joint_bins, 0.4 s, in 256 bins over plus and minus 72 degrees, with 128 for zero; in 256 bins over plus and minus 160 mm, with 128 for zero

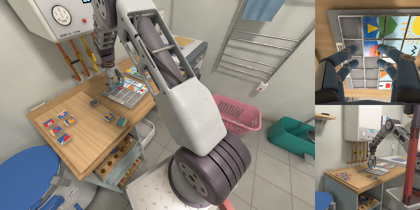R joints -5 48 82 -1 51 68, 949 55 854, 0 -1 -100, 46 -89 1, 41, tips 18 -29 146, 18 29 147, -18 29 147, -18 -29 146. Torso joints 376. Base. Camera 291 148 1345, 56 -35 -75, -53 -85 0

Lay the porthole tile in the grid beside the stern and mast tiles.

114 120 140 128 124 144 84 128 128 128 128 128 128 128 128 128 128 128 128 128 128 128 128
